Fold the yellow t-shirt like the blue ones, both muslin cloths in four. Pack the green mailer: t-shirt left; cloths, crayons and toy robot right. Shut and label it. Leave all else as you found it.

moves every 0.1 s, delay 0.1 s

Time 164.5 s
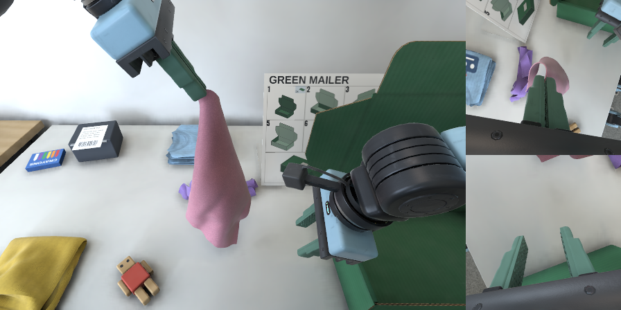C542 R530591300477595521513482597040e617525273 L490535321546586521511518402001e398520285 E500541

hold
hold
hold
hold
hold
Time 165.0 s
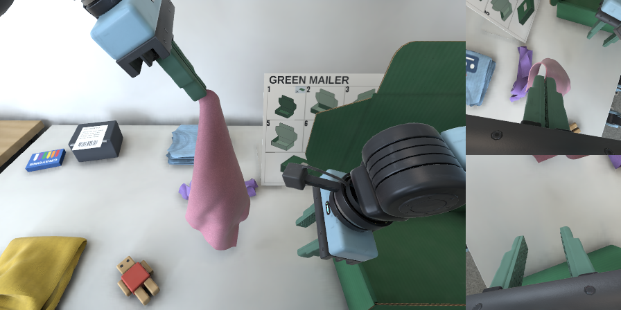C542 R530591300477595521513482597040e617525273 L490535321546586521511518402001e398520285 E500541

hold
hold
hold
L500500500499498500500
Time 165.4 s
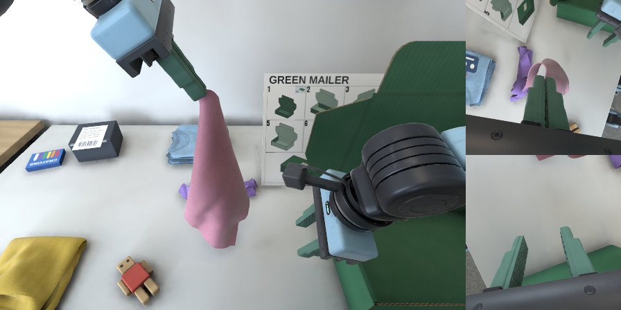C542 R530591300477595521513482597040e617525273 L490535321546586521511518402001e398520285 E500541

L499499500497495499500
L499498500496493499500
L498498500496491499500
L498498500495489498500
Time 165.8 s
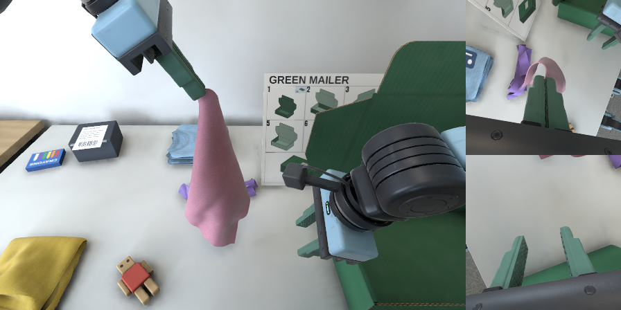C542 R530591300477595521513482597040e617525273 L490535321545587521517514403001e399520285 E500541

L497498500494487498500
L497498500493486498500
L497498500493486497500
L498498500493486497500e499494497
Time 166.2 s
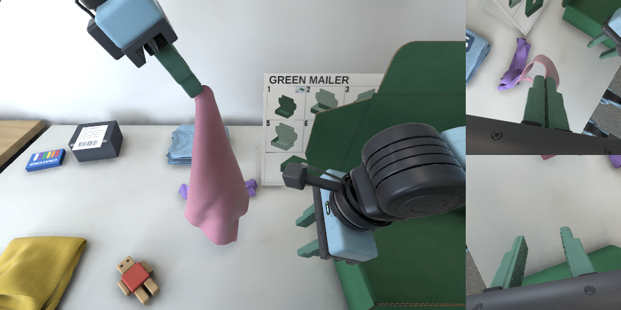C542 R530591300477595521513482597040e617525273 L489534321544587522536505407001e398518284 E500541

L497498500493486498500
L497497500493486498500
L497498500493486498500
L497499500493486498500
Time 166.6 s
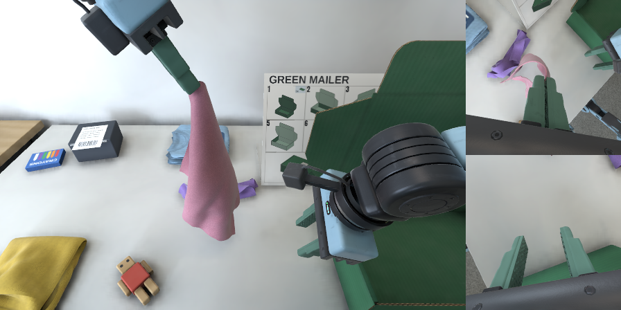C542 R530591300477595521513482597040e617525273 L487533321542588522555494416001e398516283 E500541

L498498500493487498500
L498497500494487498500
L497498500494486498500
L497498500493486498500e498494496
